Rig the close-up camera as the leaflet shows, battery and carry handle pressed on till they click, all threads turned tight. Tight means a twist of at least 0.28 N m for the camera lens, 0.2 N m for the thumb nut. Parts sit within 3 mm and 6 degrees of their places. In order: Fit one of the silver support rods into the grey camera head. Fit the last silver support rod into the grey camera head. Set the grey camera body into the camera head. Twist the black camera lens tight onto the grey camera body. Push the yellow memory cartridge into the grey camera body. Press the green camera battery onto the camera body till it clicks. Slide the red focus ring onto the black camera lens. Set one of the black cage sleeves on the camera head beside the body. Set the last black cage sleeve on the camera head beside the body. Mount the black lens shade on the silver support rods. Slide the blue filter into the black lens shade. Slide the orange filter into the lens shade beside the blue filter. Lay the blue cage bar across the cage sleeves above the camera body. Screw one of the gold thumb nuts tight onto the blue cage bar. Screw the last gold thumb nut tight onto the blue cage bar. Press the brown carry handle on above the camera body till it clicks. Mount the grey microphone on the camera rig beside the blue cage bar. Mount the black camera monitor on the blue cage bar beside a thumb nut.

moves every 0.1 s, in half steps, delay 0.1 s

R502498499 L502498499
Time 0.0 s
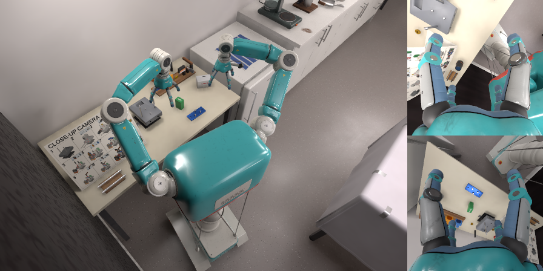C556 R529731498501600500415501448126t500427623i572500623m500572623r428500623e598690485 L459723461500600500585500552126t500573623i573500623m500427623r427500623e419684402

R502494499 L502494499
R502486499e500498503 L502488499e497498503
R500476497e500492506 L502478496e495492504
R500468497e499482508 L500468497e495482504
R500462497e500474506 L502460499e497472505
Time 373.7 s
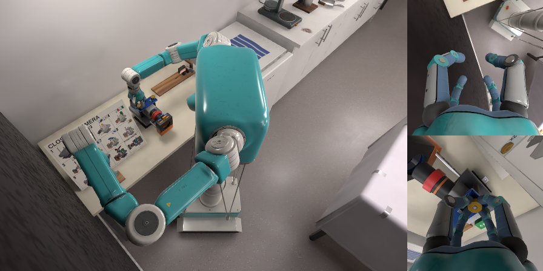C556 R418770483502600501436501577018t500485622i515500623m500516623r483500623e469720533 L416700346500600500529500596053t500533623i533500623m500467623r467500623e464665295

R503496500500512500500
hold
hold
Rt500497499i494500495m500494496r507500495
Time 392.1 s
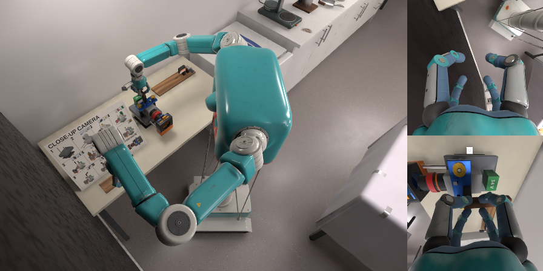C556 R421756496498599514499486599022t500484621i518500622m500519623r481500622e479705534 L435700346500600500529500596053t500533623i533500623m500467623r467500623e483665295

hold
R501492501
R501494501
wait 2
Rt500523483i462500466m500460465r539500466
Rt500497497i489500491m500487491r512500492
Rt500478498i511500498m500511498r489500498
Rt500479497m500511497r489500497
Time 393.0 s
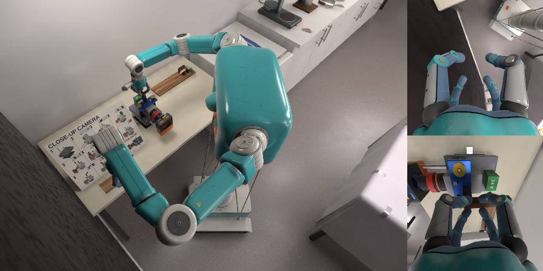C556 R421756496498599514499486599023t500483620i518500622m500519622r480500622e479705534 L435700346500600500529500596053t500533623i533500623m500467623r467500623e483665295

R501494499t500478499i512500498m500513499r488500498
R503498497500502500500t500498503i511500501m500509502r491500501
Rt500507504i504500502m500503503r497500503
Rt500510504i500500503m500499503r501500503
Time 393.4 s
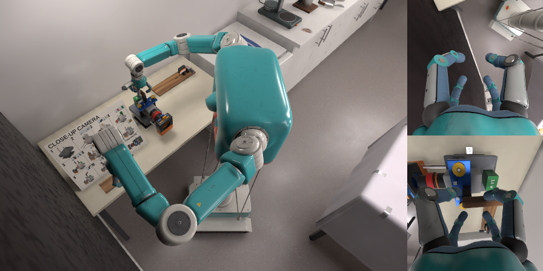C556 R421755496497599514499486599057t500460619i530500620m500531620r469500620e479705534 L435700346500600500529500596053t500533623i533500623m500467623r467500623e483665295

hold
hold
hold
hold
R503474497t500495500i505500500m500505500r495500500
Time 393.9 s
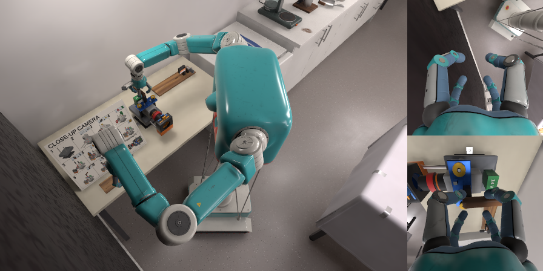C556 R421755496498599514500486599047t500470623i530500623m500530623r470500623e479705534 L435700346500600500529500596053t500533623i533500623m500467623r467500623e483665295

R507452498500498500500t500487500i513500500m500513500r487500500
R520448517500490500500t500479500i521500500m500521500r479500500
R536462543499480499500
R552486570499468499500
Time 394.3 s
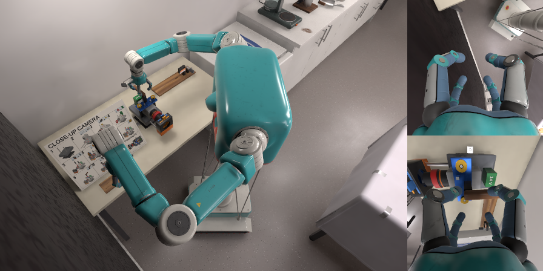C556 R424747498497599514495486599077t500454623i545500623m500545624r455500623e481701539 L435700346500600500529500596053t500533623i533500623m500467623r467500623e483665295

R560504585497458500500t500497500r496500500e575476583
R564518592497450497500
R563522591497446497500
R561524589497440497500
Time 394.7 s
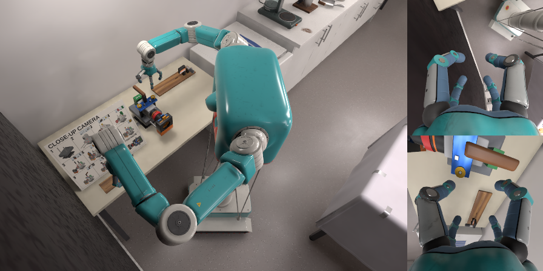C556 R434748514494599511468488594090t500448623i551500623m500551623r449500623e494697553 L435700346500600500529500596053t500533623i533500623m500467623r467500623e483665295

R561526589497436497500
R561528589498434496500
R560528588498434496500
R556528586500432497500
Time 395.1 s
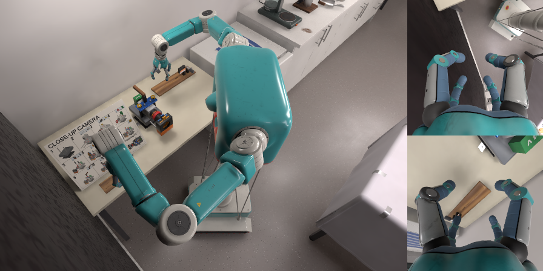C556 R447755533493600506429491570090t500448623i552500623m500551623r448500623e513689565 L435700346500600500529500596053t500533623i533500623m500467623r467500623e483665295

R556530586500430497500
R557530585501432496500
R557530585501432496500
R557532588501432496500
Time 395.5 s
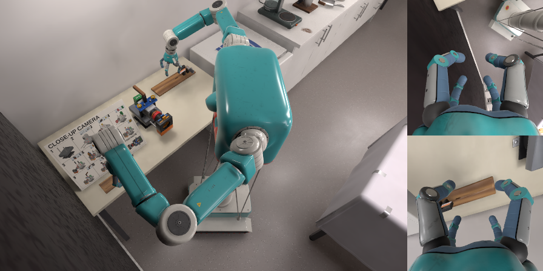C556 R459761551494600503404493528090t500448623i552500623m500551623r448500623e526679569 L435700346500600500529500596053t500533623i533500623m500467623r467500623e483665295

R557534588501432496500
R559536586503434497500
R559538586504436498500
R557540588504440498500
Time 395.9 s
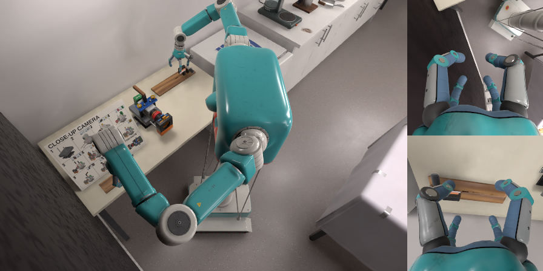C556 R472769570496600501402496479090t500448623i552500623m500551623r448500623e533673570 L435700346500600500529500596053t500533623i533500623m500467623r467500623e483665295

R554544585504446498500
R553552578504452498500
R547556570504460498500
R531558549501474499500e501552496
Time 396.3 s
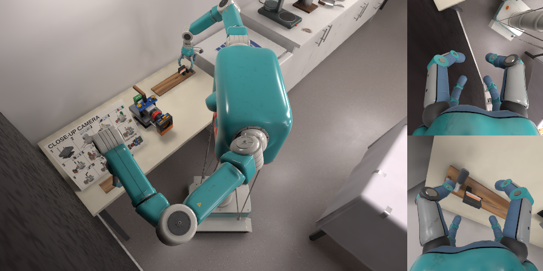C556 R483779588497600502418499443090t500448623i552500623m500551623r448500623e537677570 L436700346500600500529500596053t500533623i533500623m500467623r467500623e483665295

R515554525501486499500
R504532507
hold
R501496501501498501500
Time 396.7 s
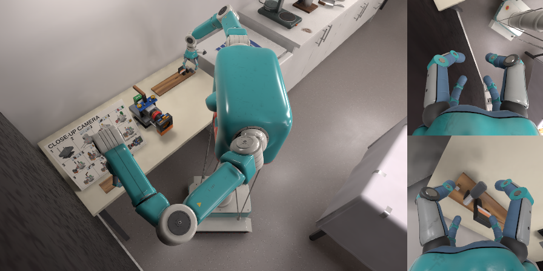C556 R488790595498600502426500433090t500448623i552500623m500551623r448500623e536687569 L435700346500600500529500596053t500533623i533500623m500467623r467500623e483665295

hold
R500498500500500500500
hold
hold
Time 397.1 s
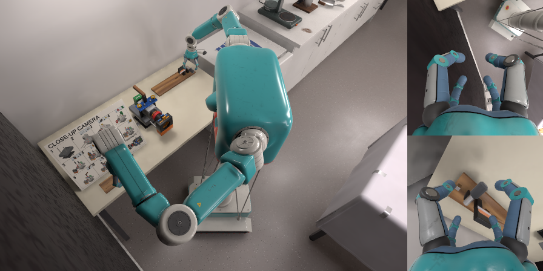C556 R488790595497600503427500432090t500448623i552500623m500551623r448500623e536687569 L436700346500600500529500596053t500533623i533500623m500467623r467500623e483665295

R500512500
R500528500
R500536500
R499534501
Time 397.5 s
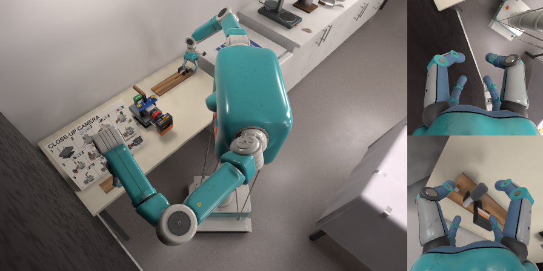C556 R487793595498600503427500432090t500448623i552500623m500551623r448500623e536690569 L436700346500600500529500596053t500533623i533500623m500467623r467500623e483665295

R499530501
R501526501
R501516501
hold
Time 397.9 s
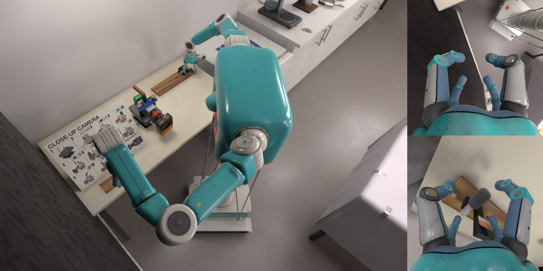C556 R487800595498600502427500432090t500448623i552500623m500551623r448500623e534697567 L435700346500600500529500596053t500533623i533500623m500467623r467500623e483665295

hold
R501496499
hold
Rt500506500i495500500m500496500r505500500
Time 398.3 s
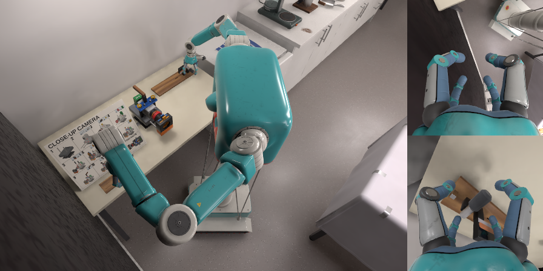C556 R487801595497600503427500432090t500448623i552500623m500551623r448500623e534698567 L436700346500600500529500596053t500533623i533500623m500467623r467500623e483665295

Ri494500500m500495500
Rt500505500m500495500r505500500
Ri495500500m500495500r505500500
Rt500502500i495500500m500495500r505500500
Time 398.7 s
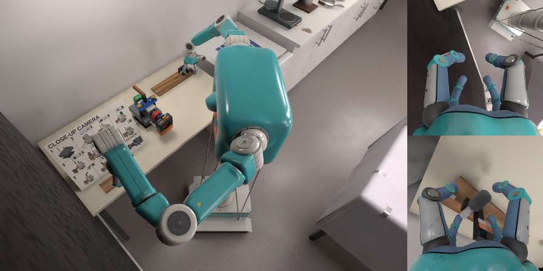C556 R487801595497600503427500432080t500454623i546500623m500547623r453500623e534698567 L436700346500600500529500596053t500533623i533500623m500467623r467500623e483665295

Rt500504500i495500500m500495500r505500500
Rt500505500i495500500m500495500r505500500
Rt500505500i495500500m500495500r501500500
Rt500505500i495500500m500495500r499500500
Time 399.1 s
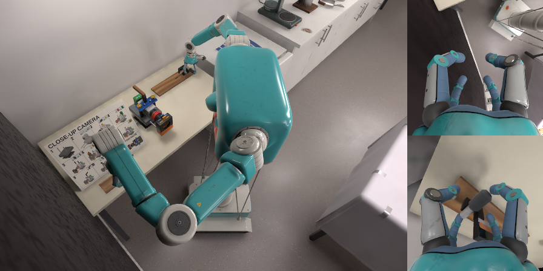C556 R487801595497600503427500432070t500458623i541500623m500541623r457500623e534698567 L435700346500600500529500596053t500533623i533500623m500467623r467500623e483665295

Rt500505500i495500500m500495500r499500500
Rt500505500i495500500m500495500
Rt500505500i501500500m500495500
Rt500505500m500495500
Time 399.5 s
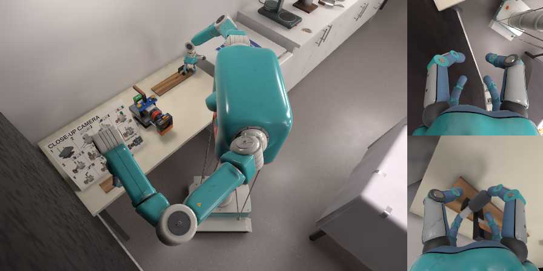C556 R487801595497600503427500432058t500464623i537500623m500536623r456500623e534698567 L436700346500600500529500596053t500533623i533500623m500467623r467500623e483665295

Rt500505500m500495500
Rt500505500m500495500
Rt500505500m500495500
Rt500505500m500495500
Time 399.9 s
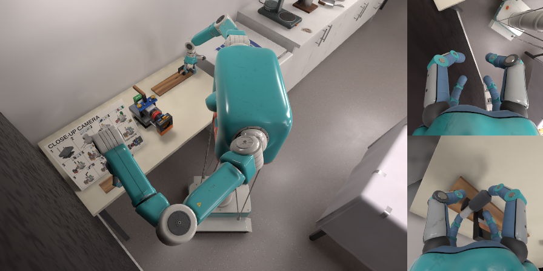C556 R487801595497600503427500432046t500471623i539500623m500530623r456500623e534698567 L436700346500600500529500596053t500533623i533500623m500467623r467500623e483665295

Rt500505500m500495500
Rt500505500m500495500
Rt500505500m500495500
Rt500505500m500495500
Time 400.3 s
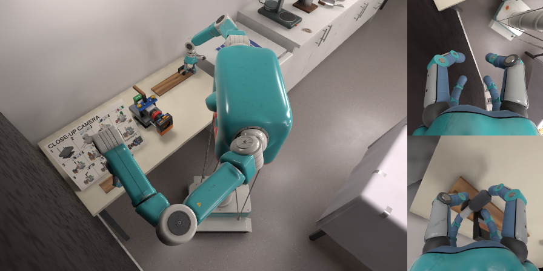C556 R487801595497600503427500432034t500477623i539500623m500524623r456500623e534698567 L436700346500600500529500596053t500533623i533500623m500467623r467500623e483665295

Rt500505500m500495500
Rt500505500m500495500
Rt500505500m500494500
Rt500505500m500494500
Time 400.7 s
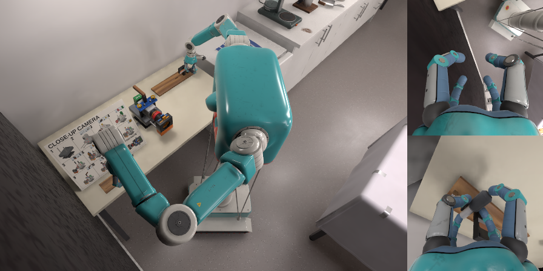C556 R487801595497600503427500432022t500483624i539500623m500518624r456500623e534698567 L436700346500600500529500596053t500533623i533500623m500467623r467500623e483665295

Rt500501499i498500500m500498499r502500500
Rt500517489i473500491m500475484r528500493
Rt500531475i453500474m500459462r549500476
Rt500537464i447500458m500454444r558500460
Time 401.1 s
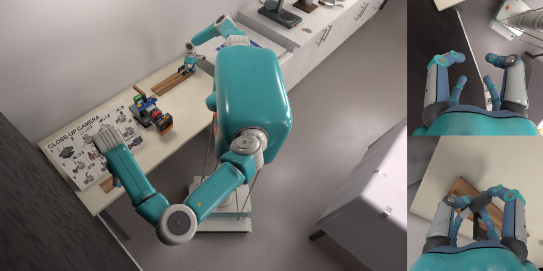C556 R487801595497600503427500432018t500485622i536500622m500516623r458500623e534698567 L435700346500600500529500596053t500533623i533500623m500467623r467500623e483665295

Rt500536466i447500460m500455446
hold
Rt500532473i452500469m500457456r552500470
Rt500528479i457500477m500461465r546500478
Rt500527480i458500478m500462467r545500479
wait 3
R500472500
R501446499
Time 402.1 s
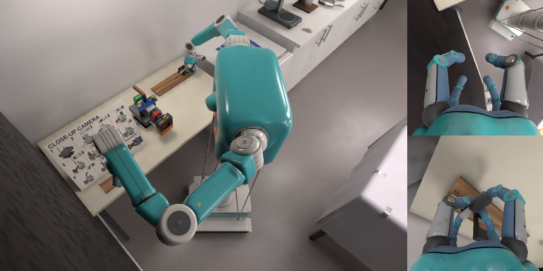C556 R487801595497600503427500432017t500486622i535500622m500516622r459500622e534698567 L435700346500600500529500596053t500533623i533500623m500467623r467500623e483665295

R500420494
R498406490
R493394482
R487392471
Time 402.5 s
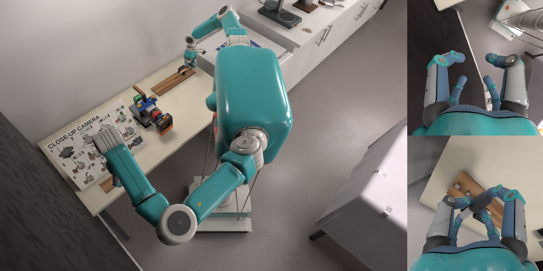C556 R487783594497600503427500432017t500486622i535500622m500516622r459500622e537678570 L436700346500600500529500596053t500533623i533500623m500467623r467500623e483665295

R481396457499500499500t500529478i456500475m500460463r548500476
R476404444t500531473i452500469m500457456r552500470
R470416430t500528479i457500477m500461465r546500478
R466426420t500527480i458500478m500462466r545500479
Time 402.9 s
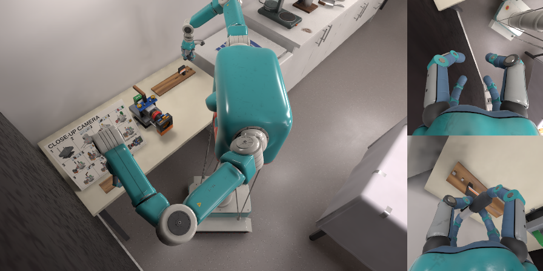C556 R483764585498600503426500432016t500486622i535500622m500516622r459500622e537663569 L436700346500600500529500596053t500533623i533500623m500467623r467500623e483665295

R460438415
R457450409499500499500
R457462403
R455470399
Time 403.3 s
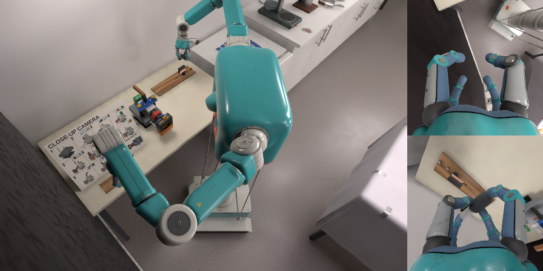C556 R473750564498600503426500432017t500486622i535500622m500516622r459500622e534658568 L436700346500600500529500596053t500533623i533500623m500467623r467500623e483665295

R454478398497498500500e472568509
R452484399e455578504
R454490398499500499500
R454494398
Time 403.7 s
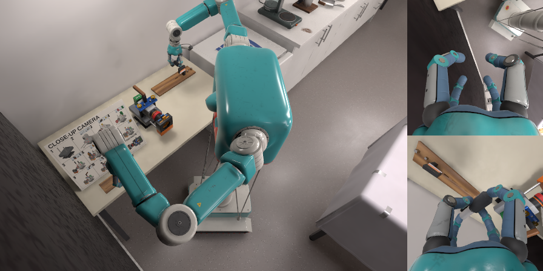C556 R464747545498600502427500432017t500486622i535500622m500516622r459500622e529669569 L436700346500600500529500596053t500533623i533500623m500467623r467500623e483665295

R454496398
R452496396
R452498396
R452500396
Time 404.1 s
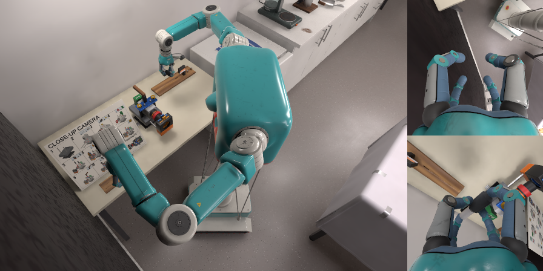C556 R454746523499600501426500432017t500486622i535500622m500516622r459500622e513687565 L436700346500600500529500596053t500533623i533500623m500467623r467500623e483665295

R454504398499500499500
R455508399
R457518406
R463528417
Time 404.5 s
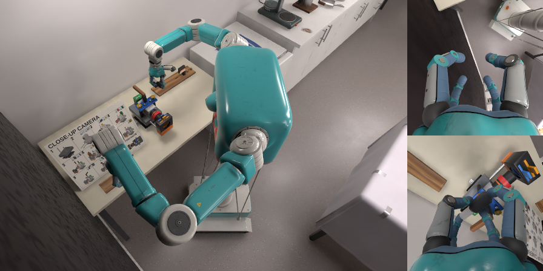C556 R443747501500600501426500432017t500486622i535500622m500516622r459500622e494698552 L435700346500600500529500596053t500533623i533500623m500467623r467500623e483665295

R476536447
R489536473
R498524493
hold
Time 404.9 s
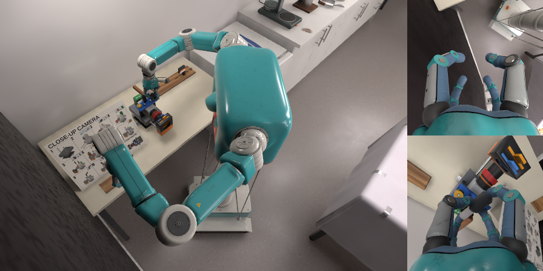C556 R437755489500600501426500432017t500486622i535500622m500516622r459500622e486704542 L435700346500600500529500596053t500533623i533500623m500467623r467500623e483665295

hold
R503496500
hold
R503500500501498501500
R503506500501496501500
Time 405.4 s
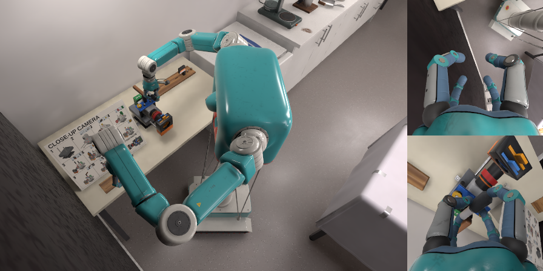C556 R437756489499600501427500432017t500486622i535500622m500516622r459500622e486705542 L435700346500600500529500596053t500533623i533500623m500467623r467500623e483665295

R501510499503494500500
R500510500
R500510500
R503510500t500526481r545500478
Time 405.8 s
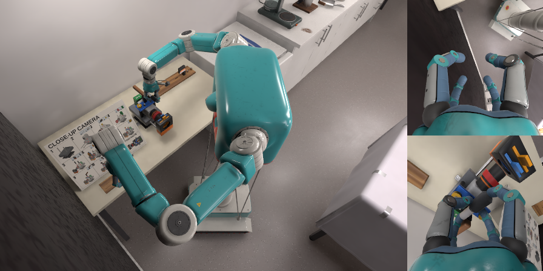C556 R437759489499600502429501430017t500486622i535500622m500516622r459500622e486706541 L435700346500600500529500596053t500533623i533500623m500467623r467500623e483665295

R503506500
hold
hold
hold
R503502500
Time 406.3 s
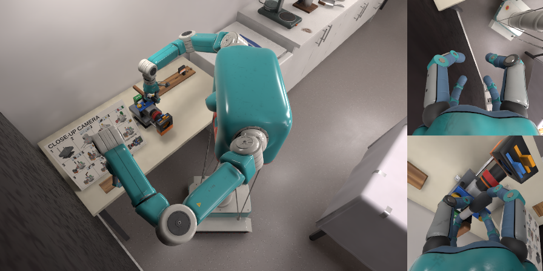C556 R437760489499600502429501430017t500486622i535500622m500516622r459500622e486706541 L435700346500600500529500596053t500533623i533500623m500467623r467500623e483665295

R503508500
R503510500
R503508500
R503504500
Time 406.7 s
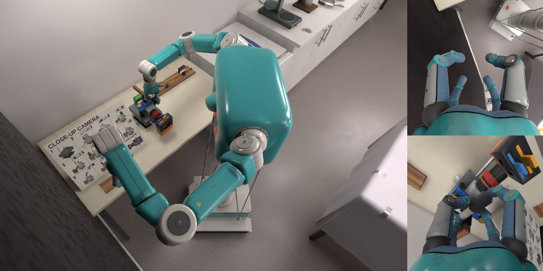C556 R437762489499600502429501430017t500486622i535500622m500516622r459500622e486707541 L435700346500600500529500596053t500533623i533500623m500467623r467500623e483665295

hold
hold
Rt500513491i474500490m499473481r529500491
Rt500487499i514500500m500504497r484500500
Rt500481497i523500500m500511498r474500498
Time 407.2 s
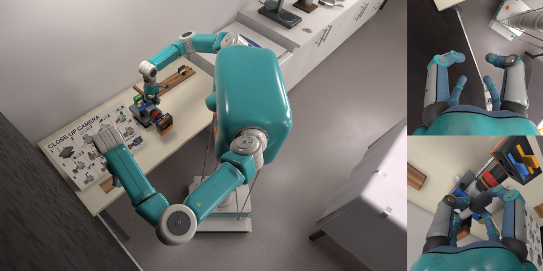C556 R437763489499600502429501430017t500485622i535500622m500516622r459500622e486707541 L435700346500600500529500596053t500533623i533500623m500467623r467500623e483665295

Rt500481496i526500499m500511498r474500497
Rt500491500i515500499m500515501r490500499
Rt500503503i498500500m500506502r507500501
Rt500507504i491500501m500501503r512500502
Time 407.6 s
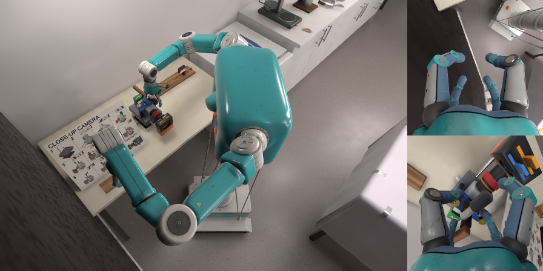C556 R437763489499600502429501430047t500466619i558500622m500526620r435500621e486707541 L435700346500600500529500596053t500533623i533500623m500467623r467500623e483665295

Ri491500501r510500501
Rm500497501r506500501
Rt500501501
hold
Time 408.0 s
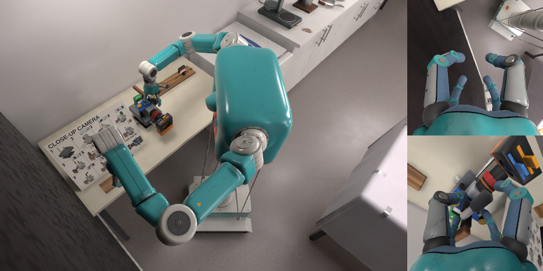C556 R437763489499600502429501430041t500473623i550500623m500528623r447500623e486707541 L435700346500600500529500596053t500533623i533500623m500467623r467500623e483665295

hold
R503476500t500488500i490500500m500512500r513500500
R503454500t500479500i499500501m500521501r504500500
R503442500t500479500i503500501m500521501r499500500
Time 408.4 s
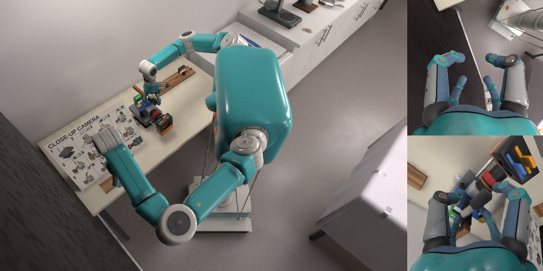C556 R437760489499600502429501430052t500467624i545500623m500532623r454500623e486707541 L435700346500600500529500596053t500533623i533500623m500467623r467500623e483665295

R506442506m500514500
R515454534500494500500i504500500
R524468565500490500500
R533488587500486500500
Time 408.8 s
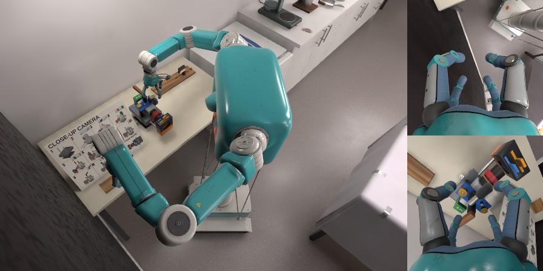C556 R439749493499600502431501428086t500450624i550500624m500549624r451500623e487702545 L435700346500600500529500596053t500533623i533500623m500467623r467500623e483665295

R536502595500482500500
R536510598500480500500
R533514598499478499500
R533518598499476499500
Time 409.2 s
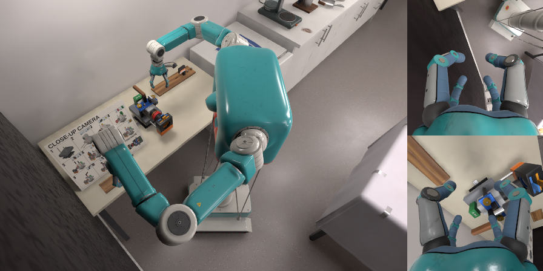C556 R447751516499600502443501418087t500450623i550500624m500550623r450500623e504693560 L435700346500600500529500596053t500533623i533500623m500467623r467500623e483665295

R535522600501476499500
R535522597500476500500
R535522597499474499500
R533524598500472500500
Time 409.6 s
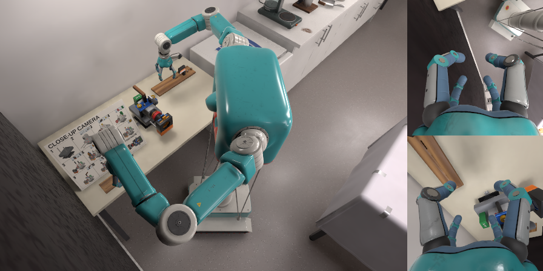C556 R454756537500600501458501409087t500450623i550500624m500550623r450500623e518685567 L435700346500600500529500596053t500533623i533500623m500467623r467500623e483665295

R532526597501472499500
R533526595501474499500
R535526597500474500500
R535528597500476500500
